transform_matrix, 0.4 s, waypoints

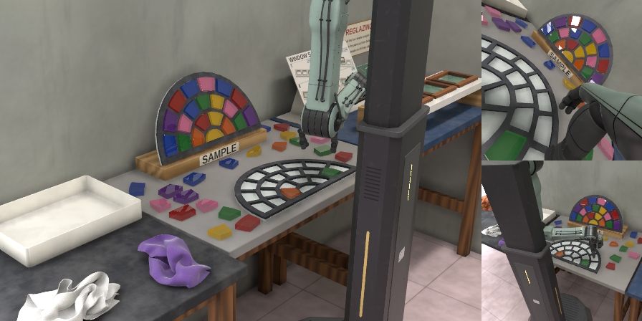R 226 -278 79, -1 -6 -100, 100 7 -2, 84, tips 19 5 149, 31 108 150, 8 108 150, -13 48 80. Base. Camera -677 1703 927, 48 -79 -39, -85 -53 1
matrix: -0.069 0.998 -0.012 0.226 0.996 0.068 -0.062 -0.278 -0.061 -0.017 -0.998 0.079; gripper: 0.084; thumb: 0.019 0.005 0.149; index: 0.031 0.108 0.150; middle: 0.008 0.108 0.150; ring: -0.013 0.048 0.080
base: 0.000 0.000 0.000

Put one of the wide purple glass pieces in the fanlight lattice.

matrix: 0.104 0.995 -0.006 0.375 0.993 -0.104 -0.050 -0.225 -0.051 -0.001 -0.999 0.096; gripper: 0.097; thumb: 0.019 -0.002 0.149; index: 0.031 0.114 0.150; middle: 0.008 0.114 0.150
